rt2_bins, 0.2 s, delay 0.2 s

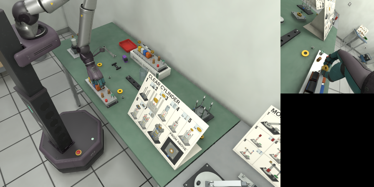R 197 -292 91, 2 -3 -100, -33 -94 2, 16, tips 15 29 125, 24 61 125, 6 59 125, -10 43 56, -22 42 51. Base. Camera -354 -1029 1009, 52 40 -75, 61 -79 0

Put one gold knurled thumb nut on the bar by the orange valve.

0 128 128 128 127 128 55 254 128 128 128 128 128 128 128 128 128 128 128 128 128 128 128 128 128 128
